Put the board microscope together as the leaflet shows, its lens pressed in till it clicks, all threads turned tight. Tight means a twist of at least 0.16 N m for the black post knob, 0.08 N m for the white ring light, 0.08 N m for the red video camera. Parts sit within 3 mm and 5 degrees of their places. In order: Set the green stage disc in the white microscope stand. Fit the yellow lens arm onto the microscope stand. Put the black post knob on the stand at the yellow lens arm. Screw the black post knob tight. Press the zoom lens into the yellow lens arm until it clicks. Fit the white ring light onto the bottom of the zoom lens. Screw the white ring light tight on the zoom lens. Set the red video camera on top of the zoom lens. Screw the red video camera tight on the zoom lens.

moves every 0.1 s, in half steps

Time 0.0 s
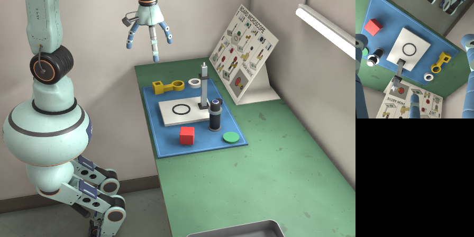C535 R478634547500600500477500597142t500418647i571541647m429541647e394561566

hold
B500498500
B500494500
B500489500
B499484500
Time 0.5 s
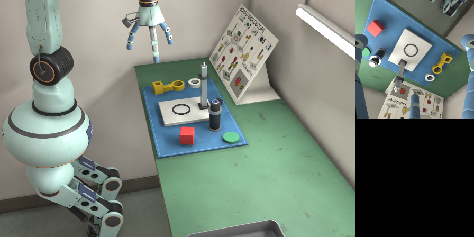C535 R478634544500600499477501597142t500418647i571541647m429541647e394561563

B499479500
B499474500
B500471500
B500468500
B499465500
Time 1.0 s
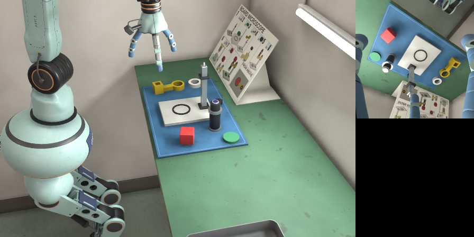C535 R482634528500600499477501597142t500418647i571541647m429541647e397561549

B499464500
B499465500
B499466500
B499467500
B499468500
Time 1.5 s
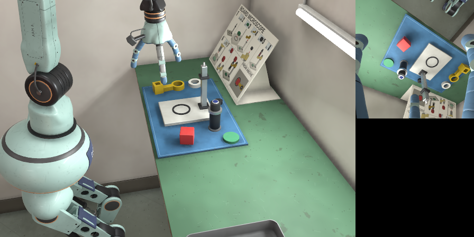C535 R485634509500600500477500597142t500418647i571541647m429541647e401561530

B499472500
B500476500
B500481500
B500485500
B499491500
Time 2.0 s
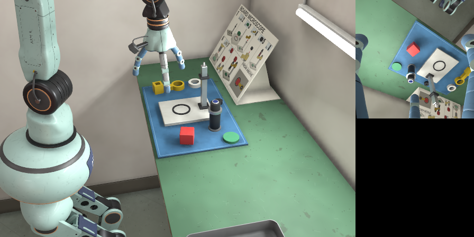C535 R488634498500600500477500597142t500418647i571541647m429541647e404561518

hold
hold
hold
hold
hold
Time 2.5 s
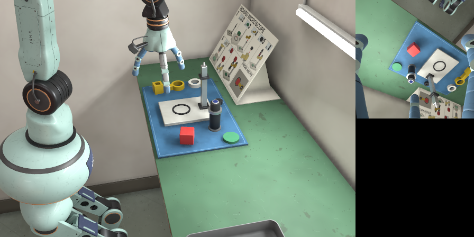C535 R488634498500600500477500597142t500418647i571541647m429541647e404561517

hold
hold
R506506505t500504500i496498500m504498500
R513514507500498500500t500512500i490494500m510494500
R527530513i490494500m510494500
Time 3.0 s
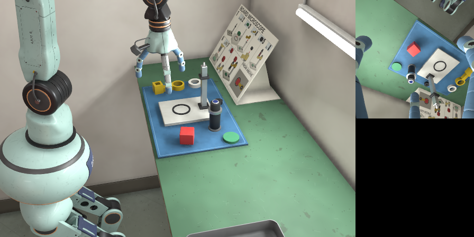C535 R490636499500600499476501597131t500426647i564537647m436537647e405561517

R542544520500496500500t500510499i491495499m509495499
R558560524500494500500t500506500i491495500m509495500
R568570525500494500500t500505500i490495500m510495500
R575574525502494499500t500505500i490494500m510494500
R581574523501494497500t500507500i490494500m510494500
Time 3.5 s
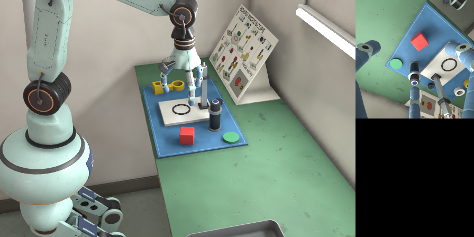C535 R507654506499600500471500596102t500437647i549529647m451529647e423565514

R582570521499494498500t500508500i490494500m510494500
R584570520499494498500t500508500i496498500m504498500
R586570519501496497500t500508500i496498500m504498500
R586568519501496497500t500509500i497498500m503498500
R582570521499496498500t500504500i499500500m501500500
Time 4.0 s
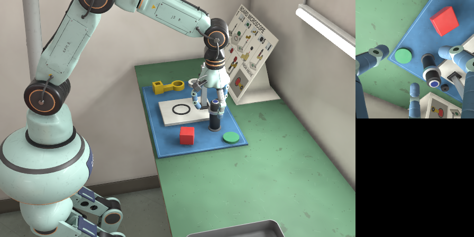C535 R530673511499600500466500594081t500450647i541524647m459524647e448577514

R576574522499496498500t500506499i487492498m513492498
R565578521t500503500i499499500m501499500
R553582517501498497500t500511499i488493498m512493498
R535576512t500501500i505503500m495503500
R521562508
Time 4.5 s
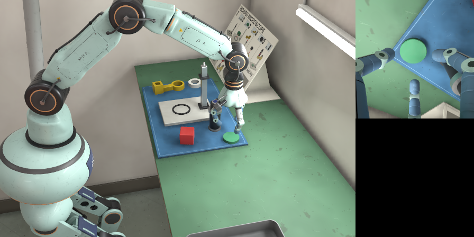C535 R544692516499600500464500593063t500458646i533519646m467519646e466593516

R509542503i507504501m493504501
R502524499
R500510500
hold
hold
hold
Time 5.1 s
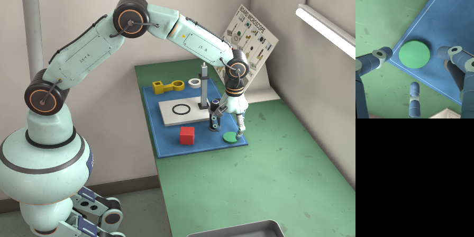C535 R545699517500600500464500593076t500454646i540523647m460523647e468596516

R499514496
R496526495
R497530497
R499526498
R500516500
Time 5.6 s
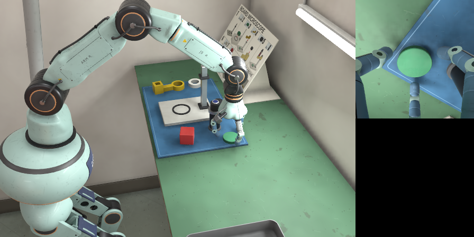C535 R545705516500600500464500593076t500454646i540523647m460523647e470598516

hold
hold
hold
Rt500512500i490494500m510494500
hold
Rt500512500i489494500m511494500
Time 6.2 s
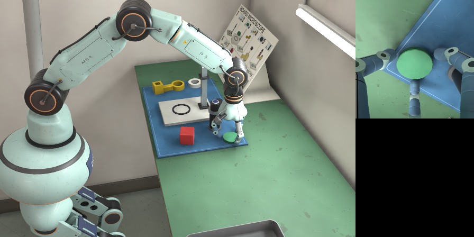C535 R545705516500600500464500593060t500463646i534519647m466519647e470598516

Rt500502500i496498499m504498499
Rt500506498i491495497m509495497
Rt500512496i485491494m515491494
Rt500515495i482490493m518490493
hold
Rt500513496m517490494
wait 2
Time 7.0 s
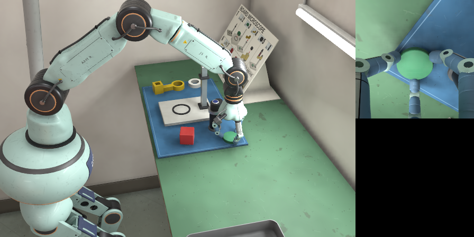C535 R545705516500600500464500593050t500468646i529516646m471517646e470598516

R500492500
R500482500
R496462501
R490440501
R478422503
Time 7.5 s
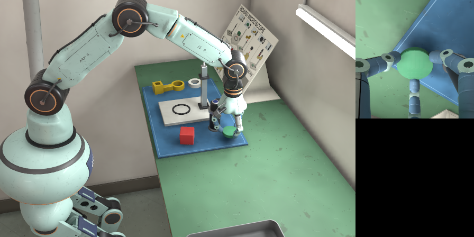C535 R544697516500600500464500593050t500468646i529516646m471517646e467594516

R464412505
R447414512
R433426519
R421442529
R414460539
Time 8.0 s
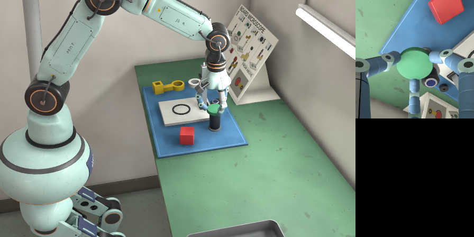C535 R528676521501600500464500593050t500468646i529516646m471517646e449577517

R414480554
R421496569
R431510580
R441520587
R454530588
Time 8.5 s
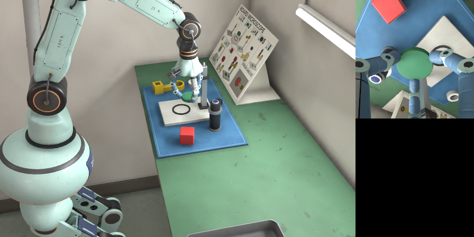C535 R509675537501600500464501593050t500468646i529516646m471517646e434570522

R464538587501500502500
R477548574
R486554561
R491552538
R495546523
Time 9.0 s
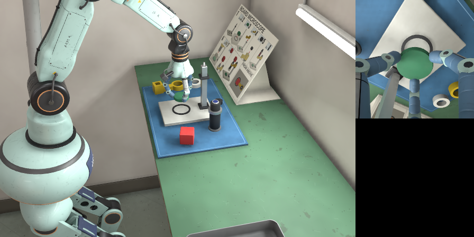C535 R501688558500600499464501593050t500468646i529516646m471517646e439573529

R499532509
R501520502
R500510500
hold
hold
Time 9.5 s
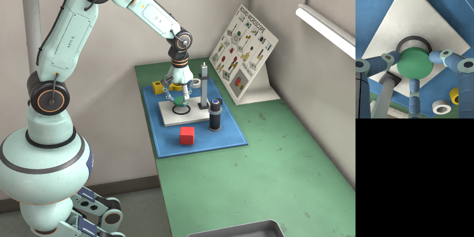C535 R501694560500600500464500593050t500468646i529516646m471517646e442575531

R501508497
R501518497499500498500
R499528498
R499530498i484490494
R500524500
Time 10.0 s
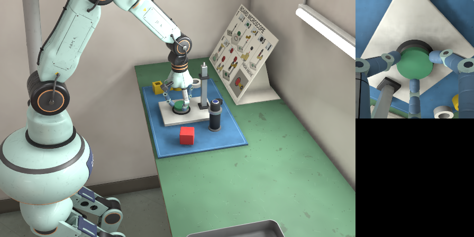C535 R501699559501600500464501593050t500468646i529516646m471517646e444577532

R500514500
R500506500
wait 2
Rt500507498i492495498m508495498
Rt500499500i499500500m501500500
Rt500498500i502501500m498501500
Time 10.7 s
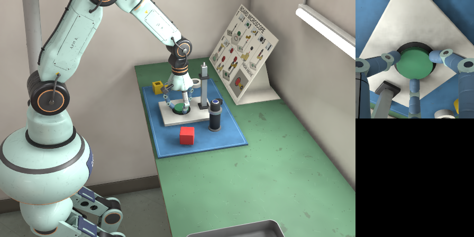C535 R501702559501600500464501593051t500467646i529516646m470517646e445578533

Rt500496500i504502500m497502500
Rt500492500i507504500m493504500
Ri507505500
hold
Ri502502500
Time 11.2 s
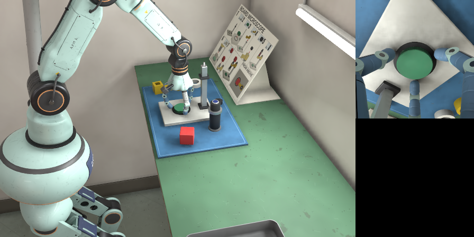C535 R501702559501600500464501593068t500458646i537521646m463521646e445578533

R500498500
R500494500
R499484503
R494472508
R485466519
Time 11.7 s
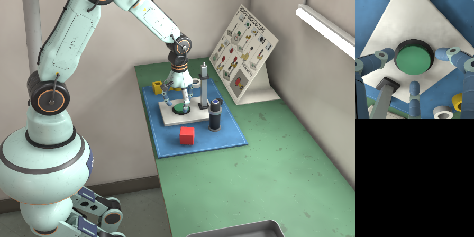C535 R501698560501600500464501593069t500458646i537522646m463521646e443576532

R475462533
R464460553
R453466571
R447476584
R445488591
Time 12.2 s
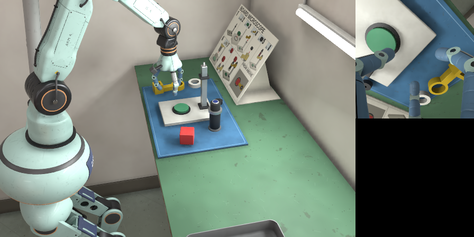C535 R491689573501600499464501593069t500458646i537522646m463521646e435572535

R447498592501502502500
R449506591
R458512580
R468516560
R480516538503502501500
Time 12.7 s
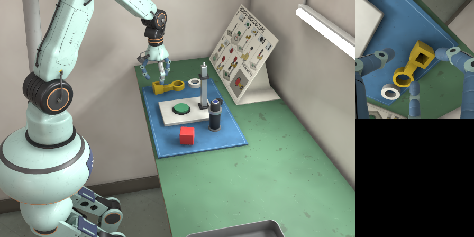C535 R477690598501600499465501594069t500458646i537522646m463521646e434575545

R491514518
R498508507
hold
R500500500
hold
hold
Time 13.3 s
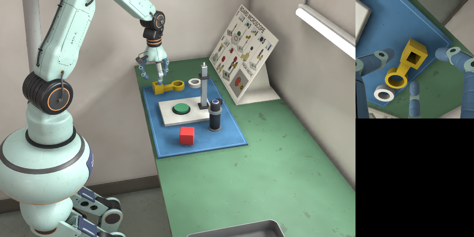C535 R476692601501600500466500594069t500458646i537522646m463521646e435576546

R500506500501498502500t500504500i496498500m504498500
R502516499
R504528499i496498500
R502534499t500503500i496497500m504498500
R502528499t500499500i500499500m501500500
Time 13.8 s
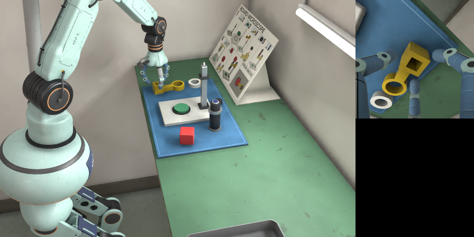C535 R477698601500600500465500594061t500462646i533519646m467519646e437578549

R499518498t500505500i493496499m507496499
Rt500500501i500500501m499500500
R500502500
Ri503502501
Rt500499500
Rt500507500i494497500m505497501
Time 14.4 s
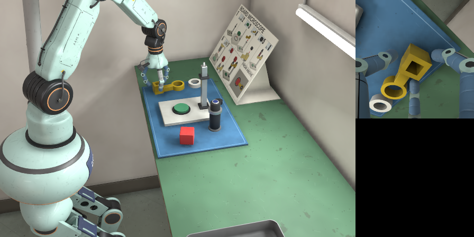C535 R477700601500600500465500594059t500462647i532519647m467519646e438579549

Rt500513500i489494500m510494501
Rt500513500i489493500m510494500
Rt500505499m508495499
Rt500505497i492495496m508496496
Rt500513494i481490490m519490491
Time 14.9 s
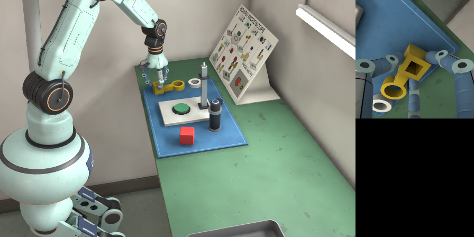C535 R477700601500600500465500594038t500474646i524513647m475513647e438579549

Rt500521490i472485483m528485484
Ri472486484
Rt500515493i476489487m525489487
Rt500511495i477491489m523492489
Ri477492489
Rm524492489
hold
R500498500
R500492500500502500500
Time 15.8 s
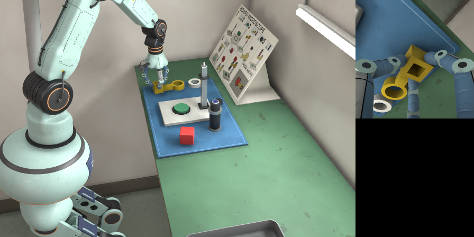C535 R477700601500600500465500594033t500479644i523511646m476511646e438579549

R502480499500508500500i476493488m524493488
R508458498500522500500
R515434493500538500500
R526414488500558500500t500513494i473491486m528491486
R533406484498572501500t500515493i470489484m531489483
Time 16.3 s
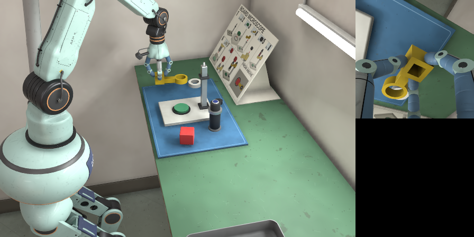C535 R480686599499600500494500600033t500479644i523512645m475512646e434575544

R538408482498580501500t500517491i467487481m534488480
R543414478500582500500
R545420476500582500500t500516492
R545428471500582500500i467488480m534487479
R547434469500584500500
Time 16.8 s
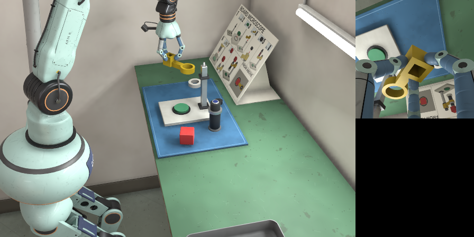C535 R491663592499600501566500575032t500480644i523512645m476512646e432571536

R547440469500584500500
R548446466500584500500
R549452462500584500500t500515493i466488480m535488479
R548458460500584500500
R548464458500584500500
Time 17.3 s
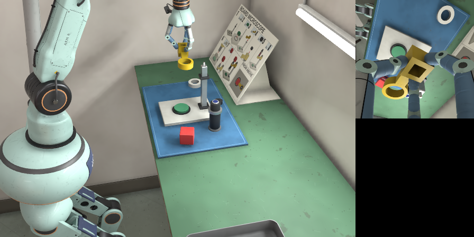C535 R505649582500600502600500504032t500480644i523512645m476512646e434571533

R547472456500584500500
R546476454500584500500
R546482454497584499500
R543488455497584499500t500514493i465488479m536488478
R537492459500582500500
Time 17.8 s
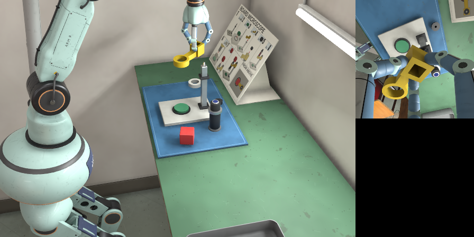C535 R517643570502600502572500431032t500480644i523512645m476512646e439573531

R530496463500580500500
R523502474499568498500t500513494i466489480m536489479
R514508485499552498500
R506510492498532501500
R501510497498516501500
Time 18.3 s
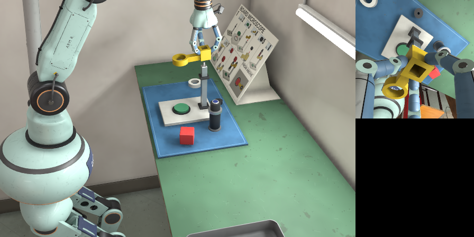C535 R523644564503600501525500403032t500480644i523512645m476512646e441574530

R500506500
R498502501500502500500
hold
R500498500t500512494m536489478
R500500500
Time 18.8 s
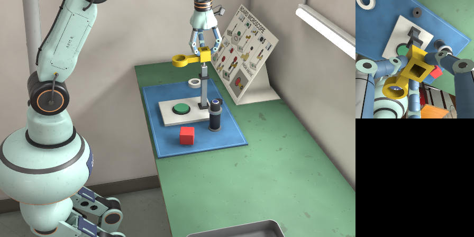C535 R523645564503600500520500402032t500480644i523512645m476512646e441574530

R501506502497498503500
R501514504494498506500t500511495i465490480m536490478
R499524504494498506500
R499530504495500506500
R499528503497500503500i466491481m536490479
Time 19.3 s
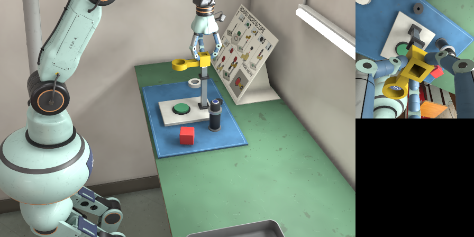C535 R523651564499600496521496402033t500480644i523512645m476512646e445577532

R500522500
R500526500t500510495
R500532500i465491480
R500534500t500510496
R497532499m536491479
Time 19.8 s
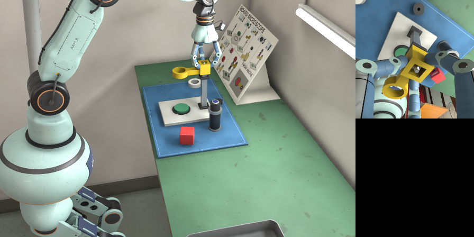C535 R523659564499600496522496402033t500480644i523512645m476512646e446578532

R497522499
R500512500m537491478
Rt500509496
Rm536492479
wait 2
R499502498t500504498i482493492m519493492
Rt500499500i499500500m501500500
Rt500498500i501501500m498501500
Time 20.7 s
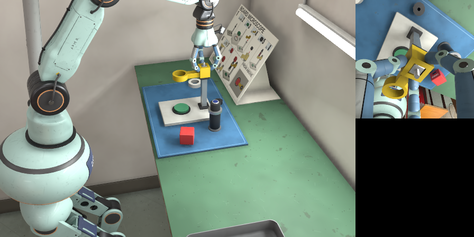C535 R523662564499600496522496402034t500478644i524512645m475512646e447578533

Rt500497500i503503500m497503500
Rt500488501i508506500m492506500
R500500500t500486501i509508500m491507500
Rt500489502i506505501m495504501
Ri502502501
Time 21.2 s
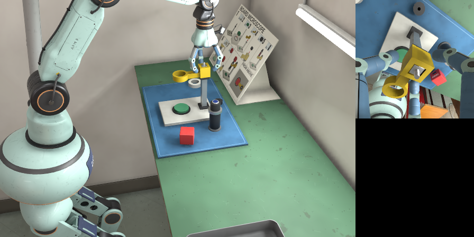C535 R523662564499600496522496402059t500464646i533519646m466518646e447579533

R500496500t500498501
R500492500
R500482500
R502470499
R508462498
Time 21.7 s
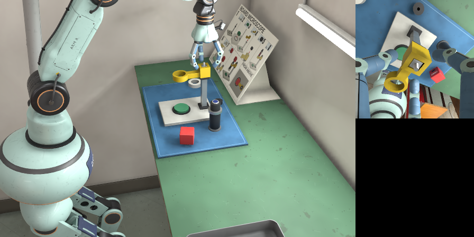C535 R523657564499600496522496402060t500463647i533519647m467519647e446578532

R517460493500498500500
R528472489500496500500
R538490486501492502500
R546516488501486502500
R552544492501482502500
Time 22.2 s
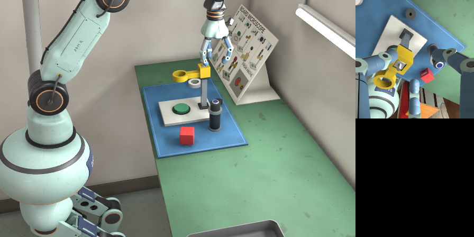C535 R533655561498600496530497405060t500463647i533519647m467519647e452582533

R552568500501476502500
R545584509503472501500
R532594521503470503500
R516598533501470504500
R502596539501470502500
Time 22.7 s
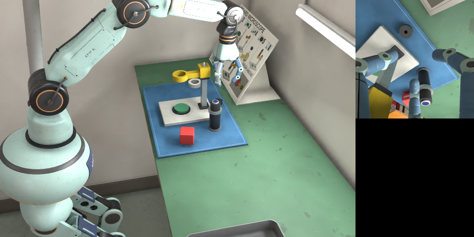C535 R542679567495600496555500416060t500463647i533519647m467519647e465597537

R489590539503472501500
R485578532503478501500
R486564523501484502500
R492548513501490502500
R495528504
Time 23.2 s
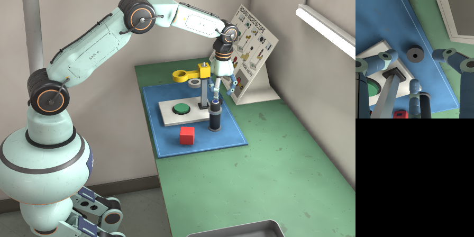C535 R539696573494600496567501426060t500463647i533519647m467519647e468604542

R498514501
hold
hold
hold
R500514500t500503499i496498499m504498499
R502528499t500512497i485491496m515492496
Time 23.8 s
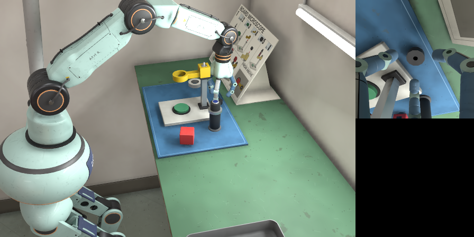C535 R538699573494600496567502426058t500463647i532519647m467518647e469604543

R502532499499500498500t500505499i495497499m506497499
R500526500t500513497i485491495m516491495
R498516501t500495502i506503502m495503502
hold
Rt500492502m490506503
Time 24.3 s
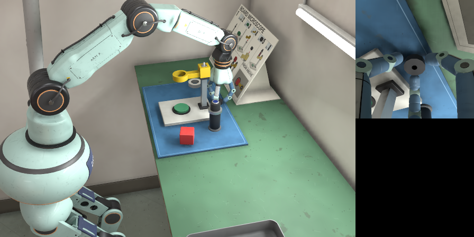C535 R539705573495600496567501426044t500469646i526515646m475514646e470607543

Rm495503501
Rt500506500i495497500m505497500
Rt500512500i490494500m511494500
Rt500512500i490494500
Rt500502499i498499499m502499499
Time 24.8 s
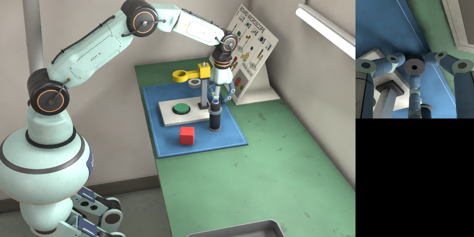C535 R539705573495600496567501426032t500476647i521512647m479512647e470606543

Rt500506498i492496497m508496497
Rt500511495i486492493m514492493
Rt500515494i482490491m518490491
Ri484491492
hold
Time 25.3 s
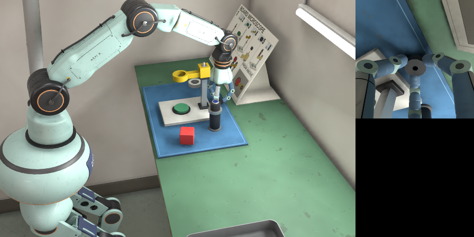C535 R539705573495600496567501426027t500479645i519511645m481511646e470606543

Rt500512495i484491492
hold
Rm516490492
R500496500
R500492500500496500500
R503492501500486500500
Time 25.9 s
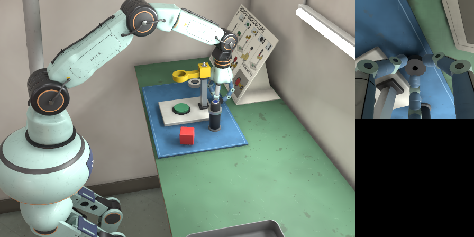C535 R539704573495600496569501428027t500479646i519510645m481511646e470606543

R505492503500474500500
R505492509500456500500
R503490516500440500500
R495482523500428500500
R486472528500420500500
